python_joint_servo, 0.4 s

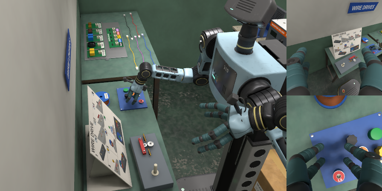R joints -9 17 13 108 15 -80 100, 434 -393 43, 35 -11 -93, -29 -96 0, 42, tips 19 -29 131, 19 29 131, -19 29 131, -19 -29 131. L joints -23 57 84 138 -67 90 -83, 328 331 511, 74 -44 -51, -45 -89 10, 112, tips 19 66 131, 19 -66 131, -19 -66 131, -19 66 131. Torso joints 785. Base. Camera 596 837 1056, -15 -77 -62, -98 18 1
right.servo_j([-0.163, 0.302, 0.230, 1.880, 0.268, -1.397, 1.744])
right.gripper.move(0.042)
right.move_thumb(0.019, -0.029, 0.131)
right.move_index(0.019, 0.029, 0.131)
right.move_middle(-0.019, 0.029, 0.131)
right.move_ring(-0.019, -0.029, 0.131)
left.servo_j([-0.396, 0.998, 1.459, 2.415, -1.166, 1.566, -1.446])
left.gripper.move(0.112)
left.move_thumb(0.019, 0.066, 0.131)
left.move_index(0.019, -0.066, 0.131)
left.move_middle(-0.019, -0.066, 0.131)
left.move_ring(-0.019, 0.066, 0.131)
torso.move(0.785)
base.move(0.000, 0.000, 0.000)

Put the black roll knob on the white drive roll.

right.servo_j([-0.145, 0.321, 0.252, 1.927, 0.292, -1.468, 1.738])
right.move_index(0.019, 0.028, 0.131)
